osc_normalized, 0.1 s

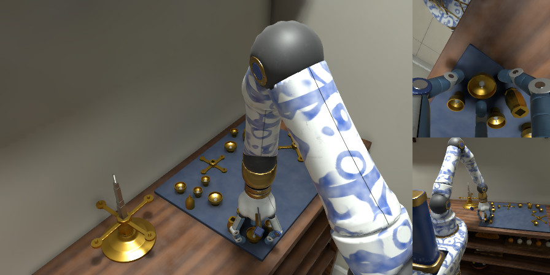R 373 -156 39, 0 -1 -100, 99 11 0, 56, tips 0 -36 147, 31 18 147, -31 18 146. Base. Camera 54 382 802, 53 -60 -60, -77 -64 -3

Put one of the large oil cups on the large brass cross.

[0.000, -0.001, -0.003, 0.000, 0.000, 0.000, 0.25, 0.000, 0.023, 0.001, -0.011, -0.009, 0.000, 0.015, -0.007, -0.001, 0.000, 0.000, 0.000]
